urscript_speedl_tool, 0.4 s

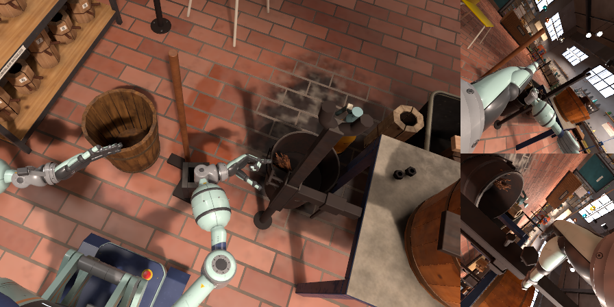R 193 1080 383, 93 -6 -37, 38 18 91, 72, tips 15 -12 123, 15 106 124, 6 43 75, -10 40 68. L -309 919 310, 89 0 -45, -45 -3 -89, 28, tips 55 -104 75, 26 -140 101, 5 -154 102, -18 -145 97. Camera 1719, 6 92 39, 100 -7 0

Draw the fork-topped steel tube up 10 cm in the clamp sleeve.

speedl(in_tool([0.001, 0.002, 0.020, 0.00, 0.00, 0.00]), a=5) # right
rq_move(92) # right
set_thumb([0.000, 0.018, 0.004]) # right
set_index([-0.002, -0.030, 0.005]) # right
set_middle([0.000, 0.000, 0.000]) # right
set_ring([0.000, 0.000, 0.000]) # right
speedl(in_tool([0.000, 0.000, 0.000, 0.00, 0.00, 0.00]), a=5) # left
rq_move(179) # left
set_thumb([0.000, 0.000, 0.000]) # left
set_index([0.000, 0.000, 0.000]) # left
set_middle([0.000, 0.000, 0.000]) # left
set_ring([0.000, 0.000, 0.000]) # left
